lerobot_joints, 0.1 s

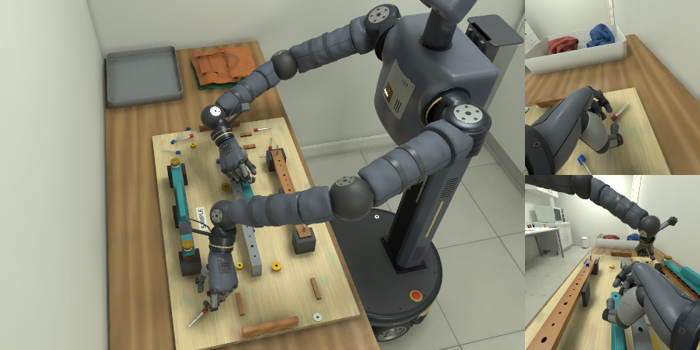R joints 58 21 -64 63 124 -71 -45, 514 17 98, -52 41 -75, 26 91 32, 13, tips 17 27 107, 17 67 108, 6 43 74, -10 40 66, -22 39 59. L joints 86 22 -119 54 60 -75 155, 720 334 53, 46 6 -88, 16 -99 2, 13, tips 18 -27 106, 18 -66 108, 6 -44 74, -10 -40 66, -22 -39 59. Torso joints 688. Base. Camera 721 911 1143, -16 -65 -75, -97 23 1
{"right_j1.pos": 57.6, "right_j2.pos": 21.2, "right_j3.pos": -64.0, "right_j4.pos": 63.3, "right_j5.pos": 123.6, "right_j6.pos": -71.1, "right_j7.pos": -45.1, "right_grip.pos": 13, "right_thumb_x.pos": 17.2, "right_thumb_y.pos": 27.3, "right_thumb_z.pos": 106.8, "right_index_x.pos": 17.4, "right_index_y.pos": 66.7, "right_index_z.pos": 107.6, "right_middle_x.pos": 6.2, "right_middle_y.pos": 43.3, "right_middle_z.pos": 73.9, "right_ring_x.pos": -10.1, "right_ring_y.pos": 40.3, "right_ring_z.pos": 66.1, "right_little_x.pos": -21.5, "right_little_y.pos": 39.1, "right_little_z.pos": 59.3, "left_j1.pos": 85.9, "left_j2.pos": 22.5, "left_j3.pos": -119.0, "left_j4.pos": 54.2, "left_j5.pos": 59.9, "left_j6.pos": -75.2, "left_j7.pos": 155.3, "left_grip.pos": 13, "left_thumb_x.pos": 17.8, "left_thumb_y.pos": -27.2, "left_thumb_z.pos": 106.3, "left_index_x.pos": 17.5, "left_index_y.pos": -66.1, "left_index_z.pos": 108.1, "left_middle_x.pos": 6.5, "left_middle_y.pos": -43.6, "left_middle_z.pos": 74.2, "left_ring_x.pos": -9.7, "left_ring_y.pos": -40.1, "left_ring_z.pos": 66.0, "left_little_x.pos": -21.7, "left_little_y.pos": -38.7, "left_little_z.pos": 59.2, "t1.pos": 687.5, "forward.pos": 0.0, "left.pos": 0.0, "turn_left.pos": 0.0}

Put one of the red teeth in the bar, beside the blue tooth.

{"right_j1.pos": 57.6, "right_j2.pos": 21.2, "right_j3.pos": -64.0, "right_j4.pos": 63.4, "right_j5.pos": 123.6, "right_j6.pos": -71.0, "right_j7.pos": -45.0, "right_grip.pos": 13, "right_thumb_x.pos": 17.2, "right_thumb_y.pos": 27.1, "right_thumb_z.pos": 106.9, "right_index_x.pos": 16.8, "right_index_y.pos": 66.8, "right_index_z.pos": 107.8, "right_middle_x.pos": 6.2, "right_middle_y.pos": 43.3, "right_middle_z.pos": 73.8, "right_ring_x.pos": -10.1, "right_ring_y.pos": 40.3, "right_ring_z.pos": 66.2, "right_little_x.pos": -21.3, "right_little_y.pos": 39.1, "right_little_z.pos": 59.3, "left_j1.pos": 83.6, "left_j2.pos": 21.6, "left_j3.pos": -119.4, "left_j4.pos": 52.0, "left_j5.pos": 57.0, "left_j6.pos": -72.7, "left_j7.pos": 156.8, "left_grip.pos": 13, "left_thumb_x.pos": 17.8, "left_thumb_y.pos": -27.1, "left_thumb_z.pos": 106.3, "left_index_x.pos": 17.5, "left_index_y.pos": -66.1, "left_index_z.pos": 108.1, "left_middle_x.pos": 6.4, "left_middle_y.pos": -43.8, "left_middle_z.pos": 74.7, "left_ring_x.pos": -9.8, "left_ring_y.pos": -40.3, "left_ring_z.pos": 65.3, "left_little_x.pos": -21.5, "left_little_y.pos": -38.7, "left_little_z.pos": 59.2, "t1.pos": 687.3, "forward.pos": 0.0, "left.pos": 0.0, "turn_left.pos": 0.0}
